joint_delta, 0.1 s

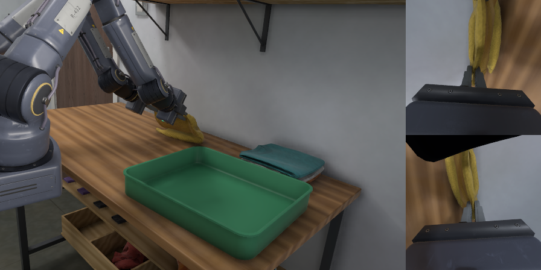R joints -42 57 -46 111 -29 -41 -50, 603 -68 114, 80 34 -50, 51 7 86, 7. L joints -17 51 5 111 -136 52 52, 589 68 111, 86 7 -51, -50 -7 -86, 7. Torso joints 507. Base. Camera -84 -913 392, 65 70 -30, 75 -66 8

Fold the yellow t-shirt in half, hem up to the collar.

R493505497541519470481499 L496507507533494528526498 B500500500
